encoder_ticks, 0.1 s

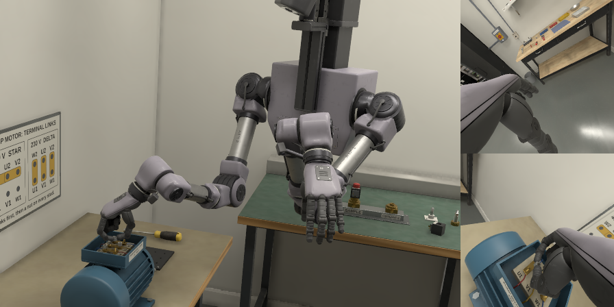R joints 26 -7 86 -32 -83 43, 593 -295 226, 2 0 -100, 71 -71 1, 0, tips 15 36 108, 22 56 109, 5 44 64, -12 42 57, -27 39 52. L joints 42 -13 102 -36 -110 20, 565 263 422, 0 0 -100, -80 -61 0, 96, tips 15 12 123, 26 -105 124, 5 -106 125, -16 -106 122, -40 -102 103. Torso joints 542. Base. Camera 1650 746 883, -81 -53 -26, -56 83 7
2340,1970,3023,1681,1100,2532,0,15,36,108,22,56,109,5,44,64,-12,42,57,-27,39,52,2521,1902,3208,1634,801,2278,96,15,12,123,26,-105,124,5,-106,125,-16,-106,122,-40,-102,103,542,0,0,2048

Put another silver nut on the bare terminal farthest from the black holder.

2340,1972,3002,1685,1113,2534,0,16,39,106,22,52,107,5,45,64,-11,41,57,-27,38,53,2522,1902,3207,1635,801,2278,96,15,12,123,26,-105,124,5,-106,125,-16,-106,122,-40,-102,103,542,0,0,2048
